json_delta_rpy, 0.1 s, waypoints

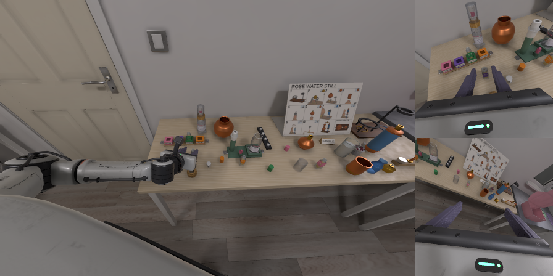R 336 -514 1056, 83 1 -55, 28 -87 41, 128. L 505 238 833, 79 8 -61, 10 -100 0, 46. Base. Head 20 46. Camera 146 27 1341, 66 23 -72, 33 -94 0

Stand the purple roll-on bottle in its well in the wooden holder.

{"left": {"position": {"x": 8.9, "y": 1.0, "z": -14.2}, "rotation": {"roll": -0.1, "pitch": 0.2, "yaw": 0.3}}, "base": {"forward": 0.1, "left": 0.0, "turn_left": 0.0}, "head": {"pan": -0.5, "tilt": 0.0}}
